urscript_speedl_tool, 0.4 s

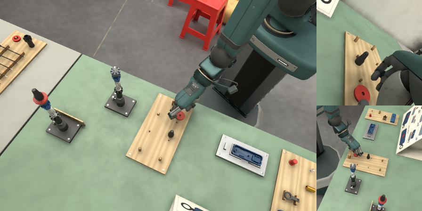R 123 696 332, -10 99 -14, -81 -16 -57, 26, tips 16 18 107, 16 76 108, 6 43 74. Camera 718, 6 89 46, 100 -7 0

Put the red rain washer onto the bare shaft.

speedl(in_tool([-0.002, -0.005, 0.043, 0.34, 0.00, 0.03]), a=5)
rq_move(186)
set_thumb([0.000, 0.000, 0.000])
set_index([0.000, 0.000, 0.000])
set_middle([0.000, 0.000, 0.000])
